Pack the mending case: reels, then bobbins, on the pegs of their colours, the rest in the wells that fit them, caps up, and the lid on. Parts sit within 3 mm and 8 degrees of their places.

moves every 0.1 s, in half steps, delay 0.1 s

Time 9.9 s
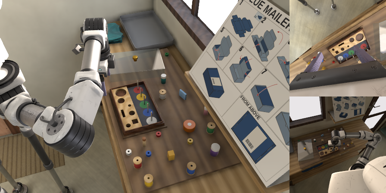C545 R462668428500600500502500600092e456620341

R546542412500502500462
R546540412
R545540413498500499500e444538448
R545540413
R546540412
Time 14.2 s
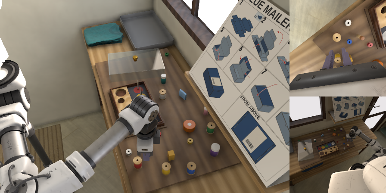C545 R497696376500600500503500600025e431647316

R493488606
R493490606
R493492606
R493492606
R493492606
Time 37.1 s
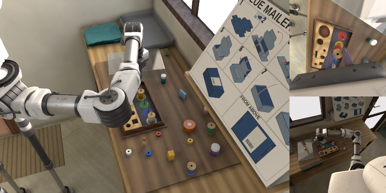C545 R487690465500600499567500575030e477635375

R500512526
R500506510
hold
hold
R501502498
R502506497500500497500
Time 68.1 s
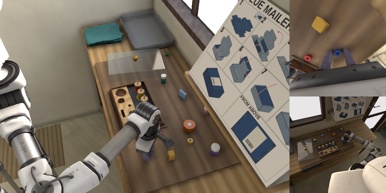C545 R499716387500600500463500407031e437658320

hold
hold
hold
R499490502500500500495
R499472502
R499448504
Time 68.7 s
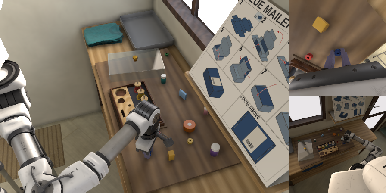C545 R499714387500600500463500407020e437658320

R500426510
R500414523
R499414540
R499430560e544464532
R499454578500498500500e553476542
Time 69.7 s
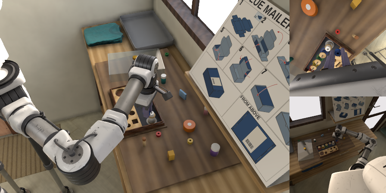C545 R499692418500600500463500407020e457644336

R500522584
R500518568
R500514548
R501508528
hold
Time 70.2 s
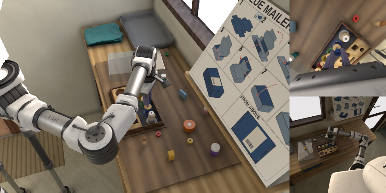C545 R498697437500600500463500407020e468645351

hold
hold
R501502498
R501506498
R501510498497500500500
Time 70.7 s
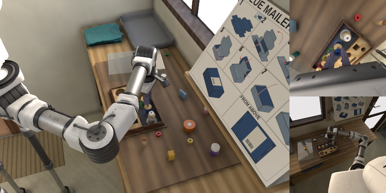C545 R499698437500600500463500407020e468645352

R500514500e502512501
R500520500500500500500
R500524500
R500520500
R500514500
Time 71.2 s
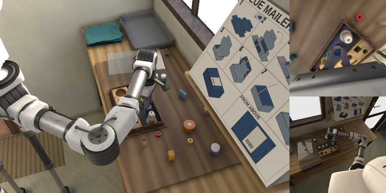C545 R499703437500600499463500407020e469648352

hold
R500502500
hold
hold
R500500500500500500510
R500500500500500500506
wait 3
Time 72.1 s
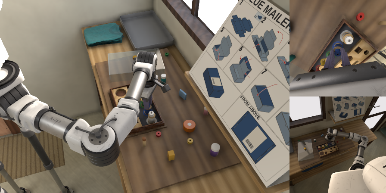C545 R499704437500600499463500407020e469649352

hold
R501490498
R502470497500502500500
R506456482500510500500
R515454456500520500500
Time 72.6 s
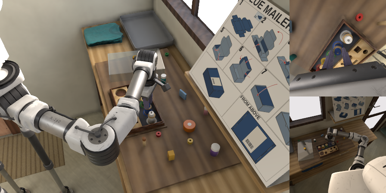C545 R499701437500600499463500407026e468647352

R522466433500528500503
R526484421500534500500
R527506420500536500500
R526524421502536501500
R522544433502534501500e473530463
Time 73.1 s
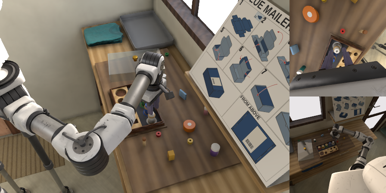C545 R505695420500600500440500420029e461644341

R518562451500532500500
R512564471498524499500
R506552487500514500500
R501532496500506500500
hold
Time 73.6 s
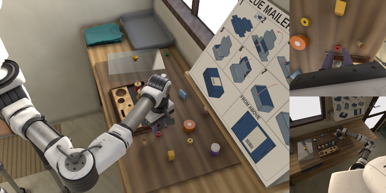C545 R509709409500600500422500437029e456652335

hold
hold
hold
R500514503
R502528504
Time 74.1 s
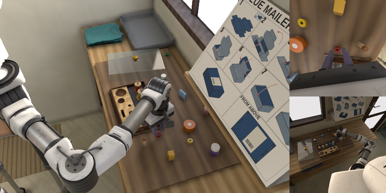C545 R509710408500600500422500438029e456652334

R502530501
R500520500
R500510500
hold
hold
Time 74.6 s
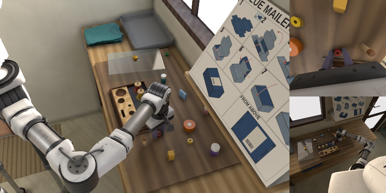C545 R509716409500600500422500438029e456655335

R500500500500502500488
hold
R500500500500500500500
hold
R500496500500500500496
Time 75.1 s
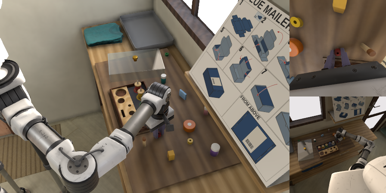C545 R509716409500600500421500438019e456655335

R500480500
R498462503
R494438513
R489422530
R482424552
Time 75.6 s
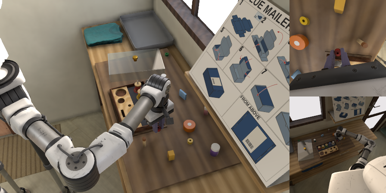C545 R508706411500600500421500438019e457651335

R476440570
R473458583e537482550
R470472591e540488556
R469486595e540494562
R469496595
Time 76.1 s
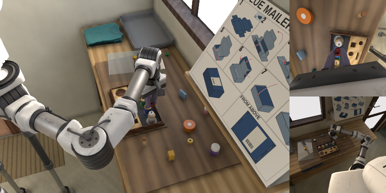C545 R501693431500600500421500439019e465644346

R467502597
R467504597
R469506595
R468508592
R470512586
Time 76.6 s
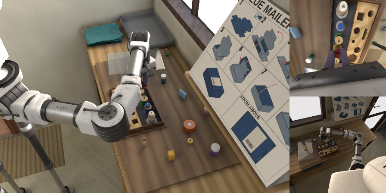C545 R492694457500600500421500439019e475642366

R474514576e518514568
R481516554e512516550
R490516533e505506529
R497510513e501502511
Re500500503
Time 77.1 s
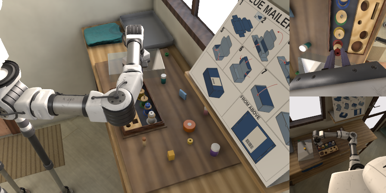C545 R487698472500600500421500439019e479644381

R500498500
hold
R500502500
R501504498
R500506497498500499500
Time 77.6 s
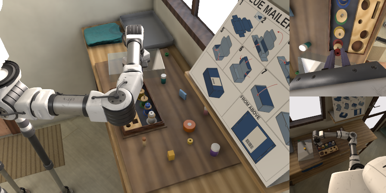C545 R487698472500600500421500438019e479644382

R500510497
R500512500
R500518500
R500524500
R500522500
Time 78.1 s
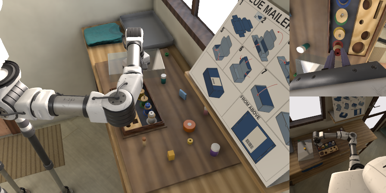C545 R487701472501600499421500438019e479645382

R500514500
R501506498
hold
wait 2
R500500500500500500510
R500500500500500500507
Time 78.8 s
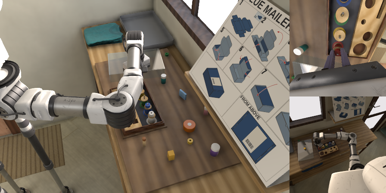C545 R487704472501600499421500438019e479647381

hold
hold
hold
hold
R500490500
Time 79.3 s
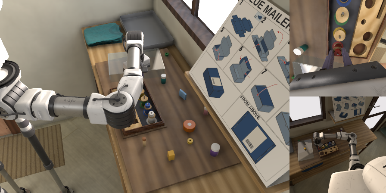C545 R487704472501600499421500438026e479647381

R501472498
R511456483498496499500
R528452458497490498500
R545462436494486495500
R555482421492482494500
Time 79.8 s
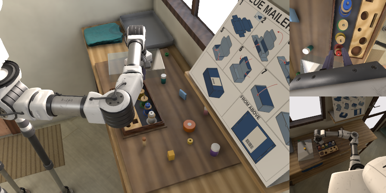C545 R492695466502600498424500435026e478642378

R561498413492478491510
R563508410490474490500
R564514413489472489500
R562518414490472487500
R562520414491472485500e476510443
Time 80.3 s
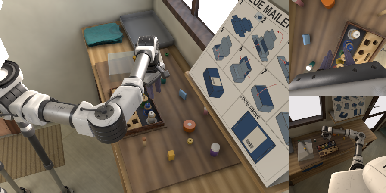C545 R508696443512599491441500419036e473639363

R564518413493472487500e473508443
R565520414493472487500e470506444
R564520415493474487500
R561520416494474485500
R561522416496476486500
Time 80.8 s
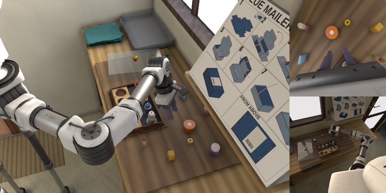C545 R525701420527596490464500407036e466641348

R559522419496478489500
R555526426497482490500
R543526442499488492500
R528524461
R513516480
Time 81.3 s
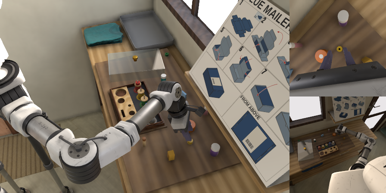C545 R539708401536593493479500402036e458644337

R505508494
hold
hold
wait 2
R500514503
R501528506500498500500
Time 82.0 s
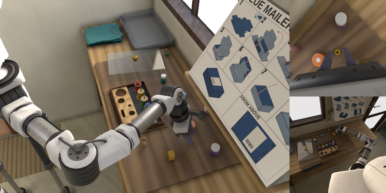C545 R540709399537593492479500402036e458646337

R499528504
R499518502
R500508500
R502504501
hold
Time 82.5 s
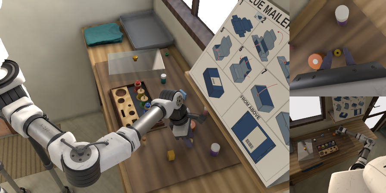C545 R540715400537593493480500402036e458648337

R499500502500500500480
hold
hold
hold
hold
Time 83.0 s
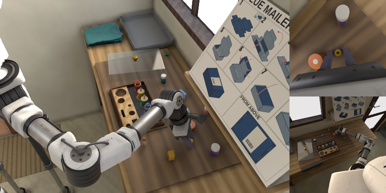C545 R540715400537593493480500402028e458649337

hold
R500496500
R499480502500500500495
R494462508
R479446527
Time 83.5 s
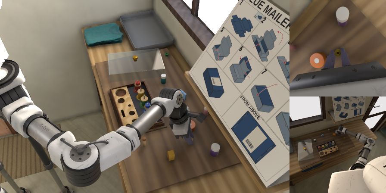C545 R540712401537593493480500402020e458648337

R462442549
R448450566
R441462576
R437474577
R435482579
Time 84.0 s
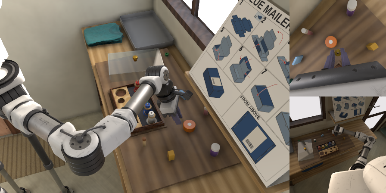C545 R527699416537593493480500402020e461640340

R436486582
R436488582
R436490582
R436490582
R435492583
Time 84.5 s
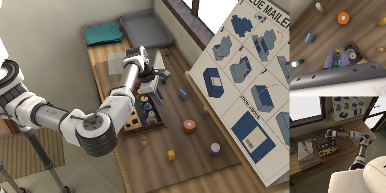C545 R510696438537593493480500402020e468637352

R436494582
R439498574
R445502566
R460508550
R477512530
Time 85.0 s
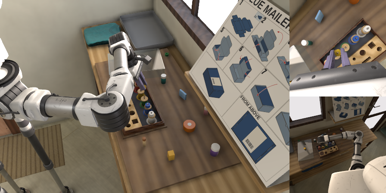C545 R494695457537593493480500402020e475635370

R490508513
hold
hold
R502504501
R500508503497500500500
R499512502
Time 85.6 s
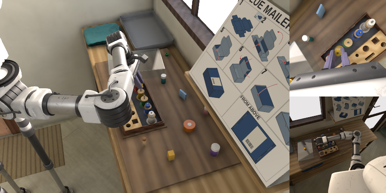C545 R492697460537593493480500402020e477636374

R500514500
R500518500
R500522500
R500520500
R500516500
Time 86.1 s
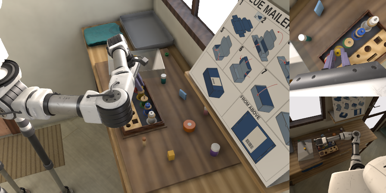C545 R492701460537593492480499402020e477638375

hold
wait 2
R500502500500500500510
R500502500500500500507
hold
hold
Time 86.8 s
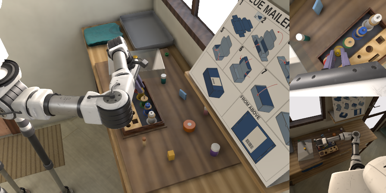C545 R492703460537593492480499402021e477638375

R500488503
R500468503
R508452519501496498500
R521446547500488497500
R533454574500480497500
